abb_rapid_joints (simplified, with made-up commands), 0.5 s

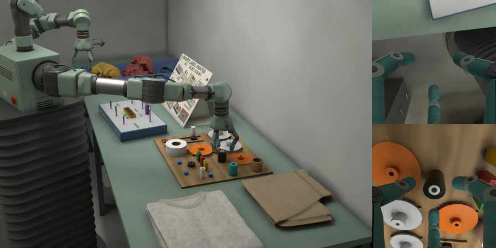R joints 88 56 -103 44 -108 91 13, 549 -595 72, 5 -3 -100, -62 78 -6, 58, tips 0 -37 147, 32 18 147, -32 19 147. L joints 109 52 -90 118 -114 120 -64, 413 240 259, 0 0 -100, 0 -100 0, 61, tips 0 39 146, 33 -19 147, -33 -19 147. Torso joints 366. Base. Camera -624 -1699 866, 61 69 -40, 75 -66 0
T_ROB_R: MoveAbsJ [88.5,55.5,-103.1,44.3,-108.4,90.7,12.9], v10, fine, tool0;
T_ROB_R: g_MoveTo 58.3;
T_ROB_R: Set_thumb [0.0,-37.0,146.8];
T_ROB_R: Set_index [32.4,18.4,146.7];
T_ROB_R: Set_middle [-32.3,18.5,146.6];
T_ROB_L: MoveAbsJ [109.1,51.5,-90.0,118.0,-113.7,120.4,-63.5], v10, fine, tool0;
T_ROB_L: g_MoveTo 61.0;
T_ROB_L: Set_thumb [0.0,38.6,146.4];
T_ROB_L: Set_index [33.4,-19.2,146.7];
T_ROB_L: Set_middle [-33.2,-19.3,146.7];
Set_torso [366.0];
Set_base [0.0,0.0,0.0];

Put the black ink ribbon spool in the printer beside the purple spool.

T_ROB_R: MoveAbsJ [85.2,55.0,-102.1,43.8,-107.6,87.2,14.8], v50, fine, tool0;
T_ROB_R: g_MoveTo 40.9;
T_ROB_R: Set_thumb [0.0,-27.5,146.8];
T_ROB_R: Set_index [24.7,14.0,146.7];
T_ROB_R: Set_middle [-25.0,13.8,146.6];
T_ROB_L: g_MoveTo 61.2;
T_ROB_L: Set_thumb [0.0,38.9,146.6];
T_ROB_L: Set_index [33.8,-18.9,146.8];
T_ROB_L: Set_middle [-32.9,-18.9,146.8];
Set_base [-0.1,0.0,0.0];
